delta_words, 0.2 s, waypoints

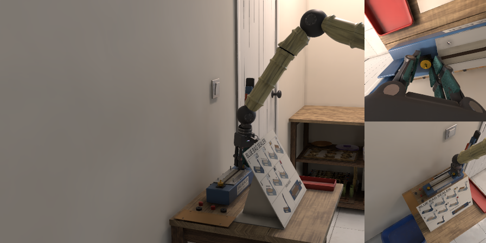R 257 596 1986, -7 99 11, -85 0 -52, 32. Base. Camera 691, -1 19 98, 100 3 0

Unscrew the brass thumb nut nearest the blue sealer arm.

R left 1 down 1 away 1 cw 17 open 2 B500500500
